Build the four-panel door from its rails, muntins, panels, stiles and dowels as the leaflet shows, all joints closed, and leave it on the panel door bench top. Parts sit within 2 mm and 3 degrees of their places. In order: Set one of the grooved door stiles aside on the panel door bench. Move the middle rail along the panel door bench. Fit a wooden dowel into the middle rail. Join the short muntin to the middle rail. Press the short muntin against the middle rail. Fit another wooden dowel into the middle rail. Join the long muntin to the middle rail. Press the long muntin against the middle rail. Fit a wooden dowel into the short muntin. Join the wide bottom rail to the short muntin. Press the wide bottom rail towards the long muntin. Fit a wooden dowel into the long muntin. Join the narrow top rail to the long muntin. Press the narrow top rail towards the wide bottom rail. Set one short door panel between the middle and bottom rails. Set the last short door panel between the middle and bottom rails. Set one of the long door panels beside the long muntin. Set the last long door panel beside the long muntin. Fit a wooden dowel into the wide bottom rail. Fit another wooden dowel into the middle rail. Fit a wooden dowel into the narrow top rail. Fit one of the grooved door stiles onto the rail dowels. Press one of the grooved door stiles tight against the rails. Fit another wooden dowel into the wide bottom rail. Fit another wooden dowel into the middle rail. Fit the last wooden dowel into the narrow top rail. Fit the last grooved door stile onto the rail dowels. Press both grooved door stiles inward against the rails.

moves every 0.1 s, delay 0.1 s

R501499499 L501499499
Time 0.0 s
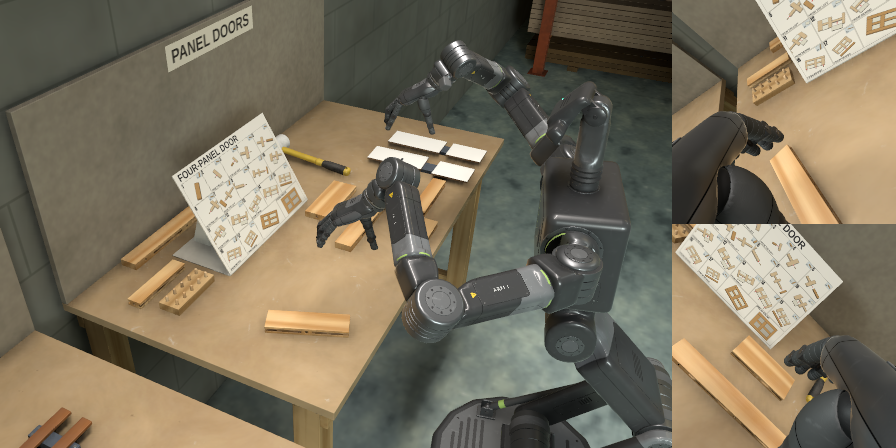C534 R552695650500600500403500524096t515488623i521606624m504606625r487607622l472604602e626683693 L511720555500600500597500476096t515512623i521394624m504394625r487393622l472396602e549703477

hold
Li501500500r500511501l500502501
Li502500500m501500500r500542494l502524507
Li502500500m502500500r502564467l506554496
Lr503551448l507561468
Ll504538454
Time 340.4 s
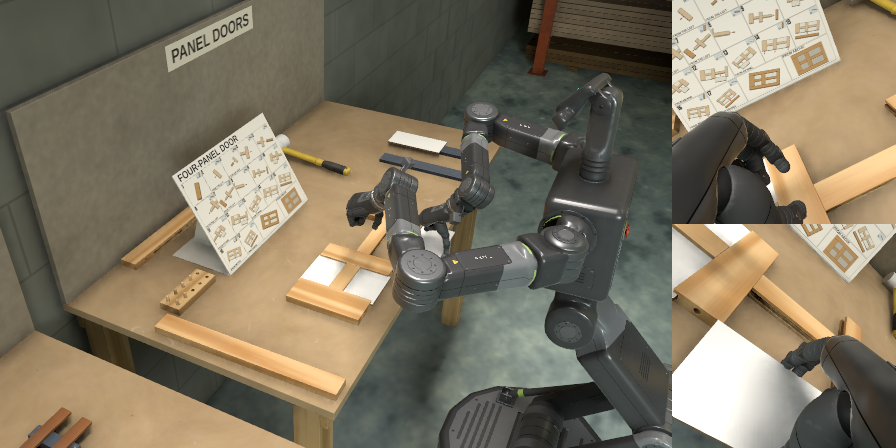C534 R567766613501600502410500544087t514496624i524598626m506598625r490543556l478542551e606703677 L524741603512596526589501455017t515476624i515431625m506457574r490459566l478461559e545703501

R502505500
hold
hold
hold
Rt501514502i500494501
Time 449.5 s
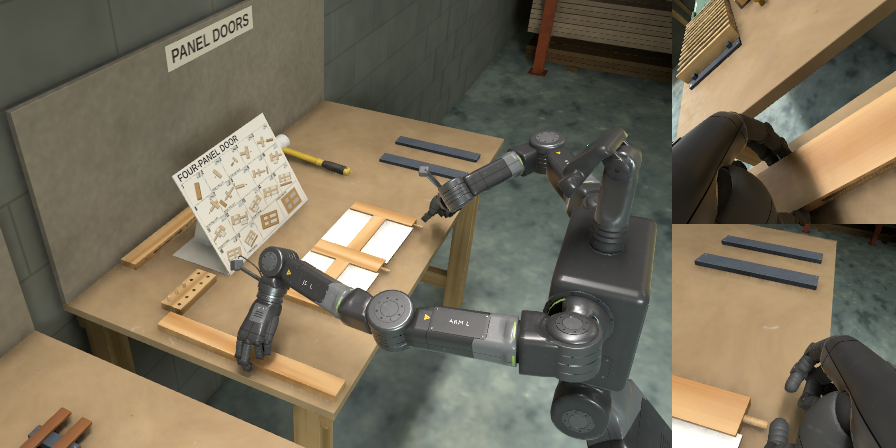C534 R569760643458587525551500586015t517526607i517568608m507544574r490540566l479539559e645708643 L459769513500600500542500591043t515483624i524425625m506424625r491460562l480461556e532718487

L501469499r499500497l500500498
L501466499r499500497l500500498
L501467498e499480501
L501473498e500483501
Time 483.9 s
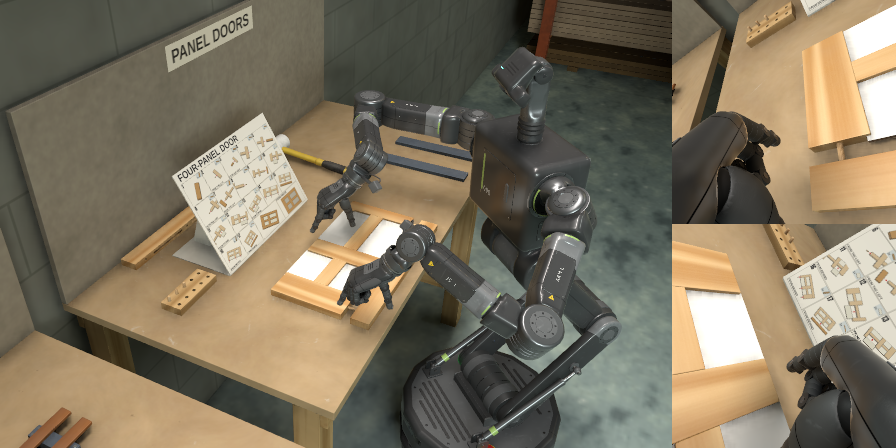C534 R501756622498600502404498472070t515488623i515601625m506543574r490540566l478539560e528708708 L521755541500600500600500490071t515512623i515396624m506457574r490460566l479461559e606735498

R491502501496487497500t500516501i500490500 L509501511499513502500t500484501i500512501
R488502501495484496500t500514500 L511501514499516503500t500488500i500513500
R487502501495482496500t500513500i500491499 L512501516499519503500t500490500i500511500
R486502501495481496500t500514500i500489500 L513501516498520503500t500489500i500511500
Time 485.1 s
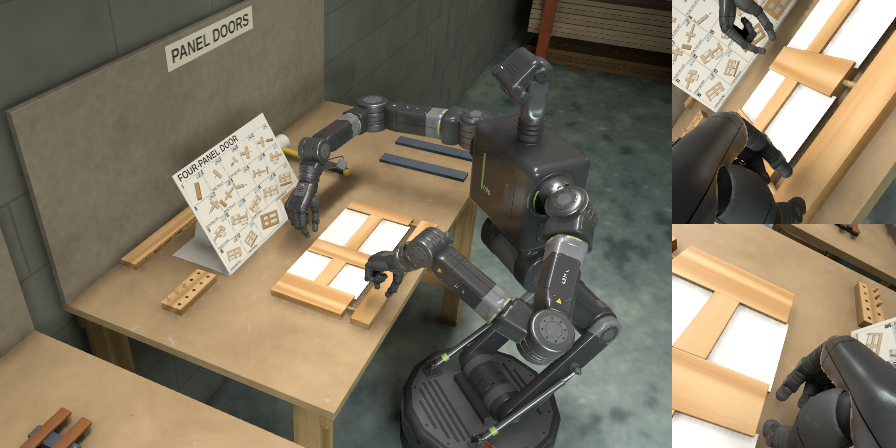C534 R485760621520597488448501415009t515530624i515564626m506543574r490540566l478539560e531714713 L533757558488599499565507425009t515471625i516436626m506457574r490460566l479461559e612737497

R497502500498493499500i500497499e497501494 L512501515499519502500t500498499i500504499
Rt500510498i501490497m500500499r500500498l501500498 L513502515498520503500t500491497i501509497m500500498r500500499l500499499
Rt500501500i500499500m500500501r501500500l501500500 L513501515498520503500t500498499i500502499m500499500r499500500l500499500
Rt500505499i501495499m500500499r500500499l500500499 L513501515499519502500t500500501i500498501m500500501r500500501l500500501
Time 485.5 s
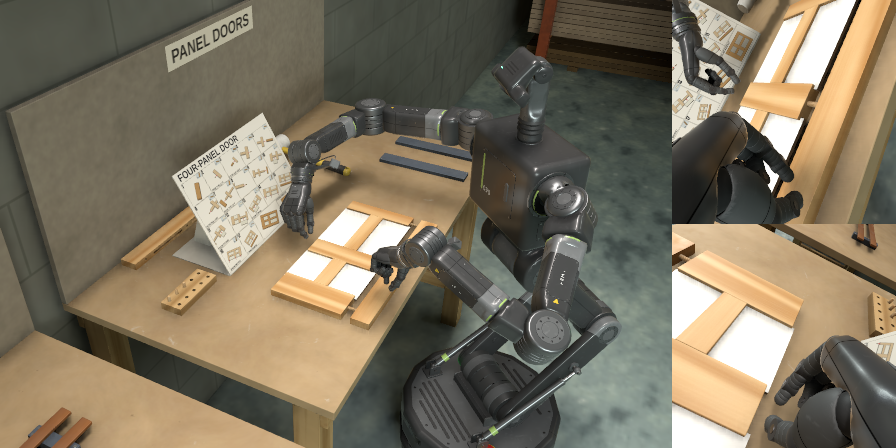C534 R484761621523597488455499411000t515535624i516557624m506543574r490540565l479539559e530715711 L537758565484599500542507409000t515465623i516444624m506457573r490460565l479461559e611738498

Rt500497501i500504501m500500501r500500501l500500501 L512499515499519502500r500500501
L512499515499519503500t500501501
Ri499504501 L512499514498519503500
L513500515498520503500
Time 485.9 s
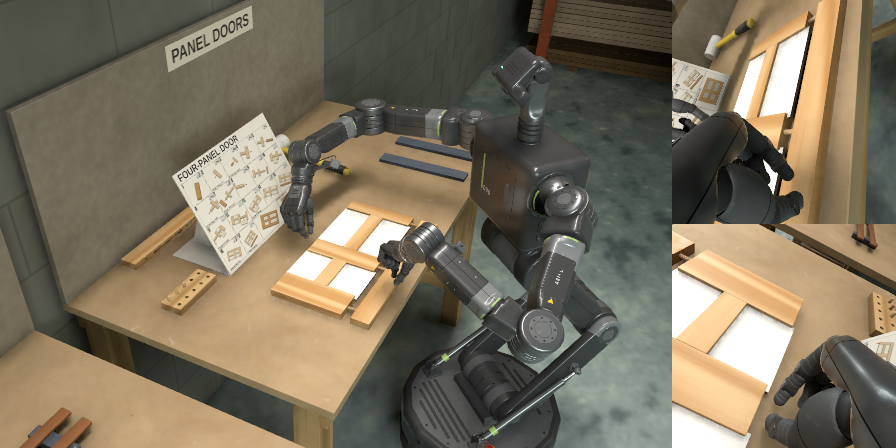C534 R484761621523597488455500411003t515534624i516559625m506543575r490540566l479539560e530715711 L542758572480598503512506401004t515467625i516440626m506457575r490460566l479461560e607740500

L512500515499520502500
L512501515499519502500
L512502514499519503500
L513503514498519503500
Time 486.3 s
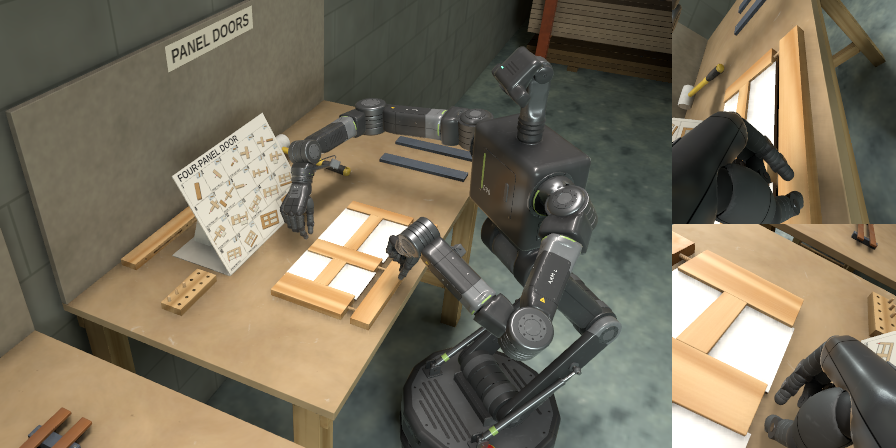C534 R484761621523597488455500411003t515533624i516560625m506543575r490540566l479539560e530715711 L546759577478597506488504401004t515467625i516440626m506457575r490460566l479461560e604740502

L513503514498519502500
L511504514499518502500
L509503512499515502500
L508503509499512502500
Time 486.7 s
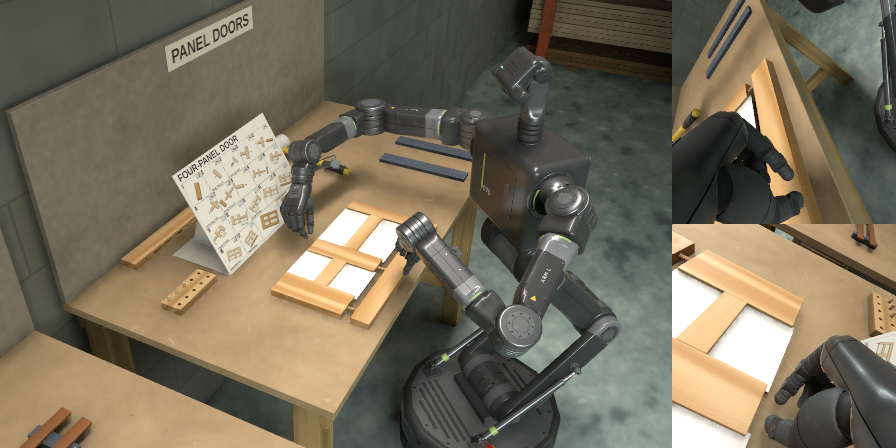C534 R484761621523597488455500411003t515533624i516560625m506543575r490540566l479539560e530715711 L551761583477597511462501407004t515467625i516440626m506457575r490460566l479461560e599742506

hold
L502500501500502500500
L501499500
hold
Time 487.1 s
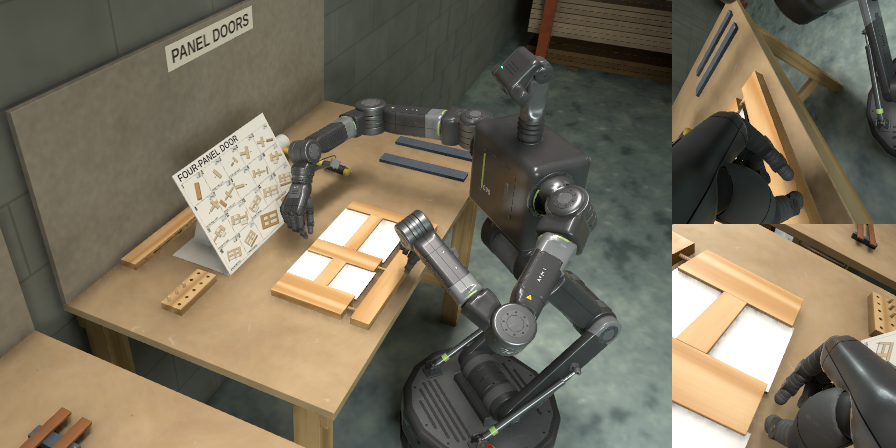C534 R484761621523597488455500411003t515533624i516560625m506543575r490540566l479539560e530715711 L552761585477597511455500411004t515467625i516440626m506457575r490460566l479461560e597742507

hold
R502504499 L501504499
R502510499500500499500 L501509499
R502515499 L500514499
R502517499 L500516499
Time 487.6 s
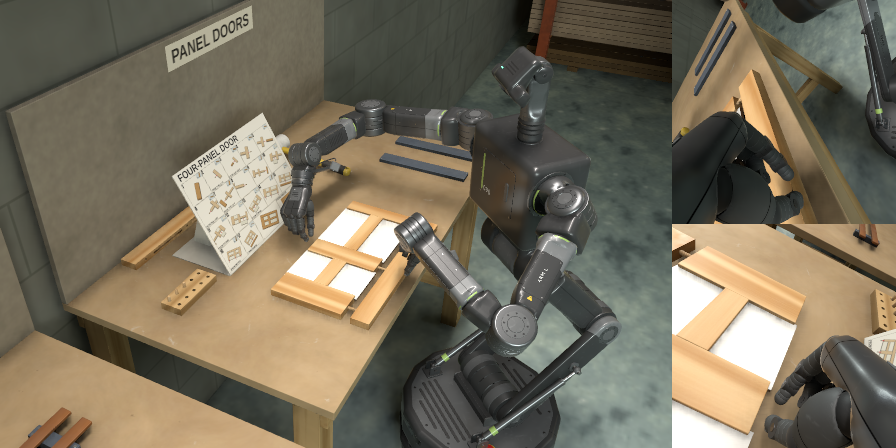C534 R484764621524596488455500411003t515533624i516560625m506543575r490540566l479539560e530716711 L552764585477597511455500411004t515467625i516440626m506457575r490460566l479461560e598743507

R502515499 L500515500
R503511499 L500511500
R505505498 L497506502
R508501496 L494501503
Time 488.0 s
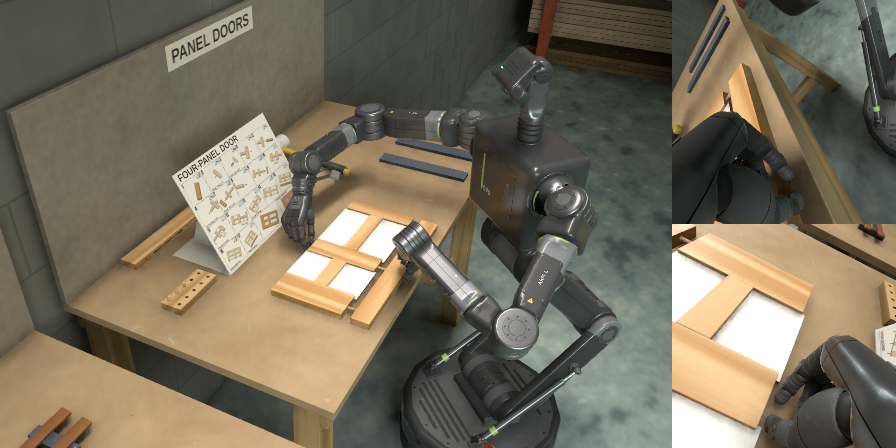C534 R485770621524596488455500411003t515533624i516560625m506543575r490540566l479539560e530719710 L551770585477597511455500411004t515467625i516440626m506457575r490460566l479461560e599746508

R507499497 L496499503
R507499497 L495498503
R521500489 L481499511t498500500i499499500
R536500481 L466499518
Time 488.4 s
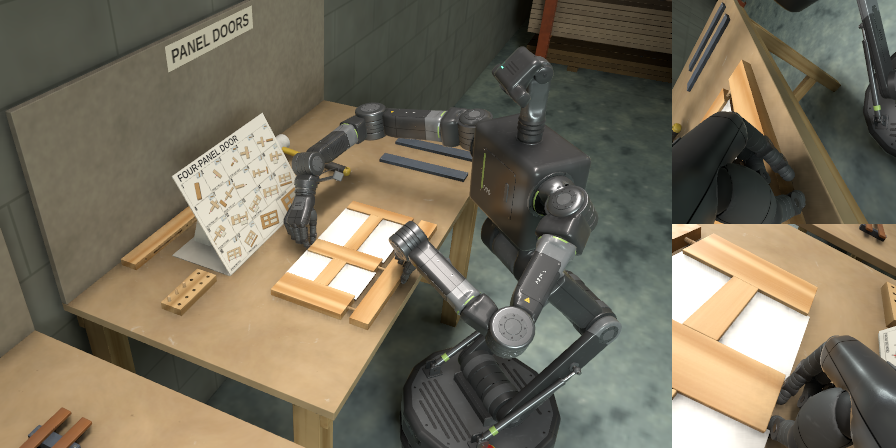C534 R487770620523597488455500411003t512534624i516560625m506543575r490540566l479539560e530719711 L549770586478597511455500411003t517467625i517441626m506457575r490460566l479461560e598746509

R537500480t505498501 L467499517501500502500t495499499
R500499500500500500500t508494502 L500499500500500500500t492499499i496496501
R499499501500499500500t509491503i501494499 L499499500t490499499i495496500
Rt510491502i501494499 Lt491500499i496497500
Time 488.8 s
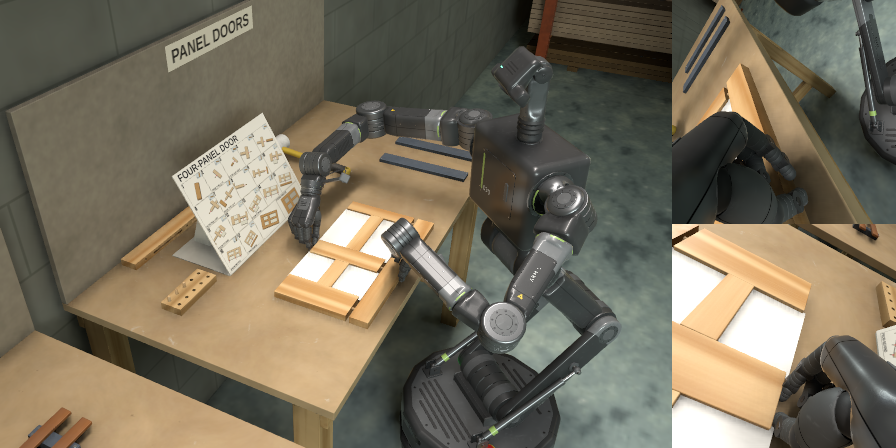C534 R487770620519597489451500413002t513536624i515562626m506543575r490540566l479539560e531718712 L548770588482598510453501412003t518466624i517440626m506457575r490460566l479461560e594745512

Ri500498500 Lt493500500i497498500
Rt510495502 L500499501500500501500t492500500
Rt510495502 Lt493501500i497497500
Rt511496502 Lt498497499i500503499m500500499r500500499l500500499
